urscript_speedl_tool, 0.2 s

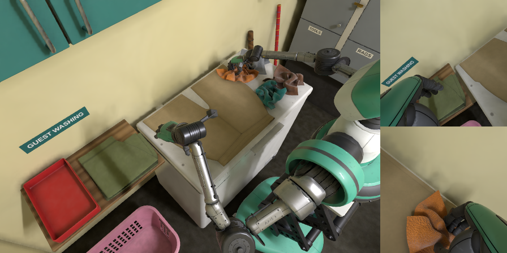R 224 1027 1079, -1 100 1, -69 -1 73, 26, tips 16 34 121, 21 73 125, 4 76 124, -12 78 122, -28 79 110. L -79 740 438, 0 100 0, 68 0 -74, 96, tips 15 12 123, 21 -106 124, 4 -106 125, -13 -107 122, -28 -104 102. Base. Camera 1906, -3 83 56, 100 4 0

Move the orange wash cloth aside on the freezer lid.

speedl(in_tool([0.000, 0.000, 0.000, 0.00, 0.00, 0.00]), a=5) # right
rq_move(165) # right
set_thumb([-0.003, -0.061, 0.011]) # right
set_index([0.000, 0.029, 0.002]) # right
set_middle([0.000, 0.026, 0.002]) # right
set_ring([-0.005, 0.026, 0.001]) # right
set_little([0.004, 0.012, -0.005]) # right
speedl(in_tool([0.000, 0.000, 0.000, 0.00, 0.00, 0.00]), a=5) # left
rq_move(0) # left
set_thumb([0.000, 0.000, 0.000]) # left
set_index([0.000, 0.000, 0.000]) # left
set_middle([0.000, 0.000, 0.000]) # left
set_ring([0.000, 0.000, 0.000]) # left
set_little([0.000, 0.000, 0.000]) # left
set_base([0.000, 0.000, 0.00])
